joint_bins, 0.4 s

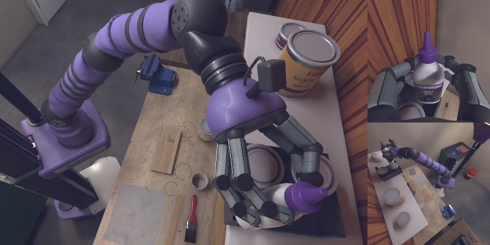R joints 24 39 -86 40 19 54 115, 308 -611 703, -17 -96 -23, -98 17 0, 19, tips 19 -19 145, 18 17 146, -18 35 146, -18 -37 146. Torso joints 594. Camera 181 -572 949, 30 38 -87, 84 -55 5

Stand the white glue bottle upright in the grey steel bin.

132 146 131 120 129 127 146 9 128 128 128 128 128 128 128 128 128 128 128 128 128
